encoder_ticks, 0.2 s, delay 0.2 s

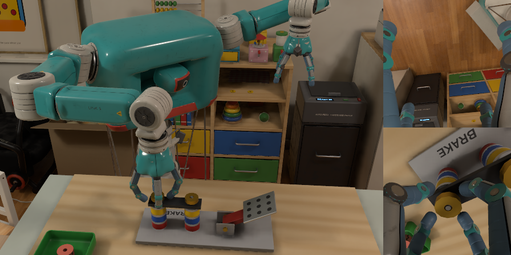R joints 93 56 -73 78 98 -94 64, 562 -266 105, 0 -1 -100, 93 -37 0, 41, tips 0 -27 123, 27 0 123, 0 27 123, -27 0 123. L joints 94 92 -62 126 -64 97 -32, 353 322 182, 0 0 -100, 0 -100 0, 126, tips 0 73 123, 73 0 123, 0 -73 123, -73 0 123. Torso joints 298. Camera 1215 -562 684, -75 44 -50, 52 86 -2
3106,2685,1219,2936,3157,981,2773,41,0,-27,123,27,0,123,0,27,123,-27,0,123,3119,3090,1341,3479,1315,3153,1689,126,0,73,123,73,0,123,0,-73,123,-73,0,123,298

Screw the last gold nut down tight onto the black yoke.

3098,2683,1236,2934,3150,973,2219,41,0,-27,123,27,0,123,0,27,123,-27,0,123,3121,3090,1342,3478,1316,3154,1689,126,0,73,123,73,0,123,0,-73,123,-73,0,123,297
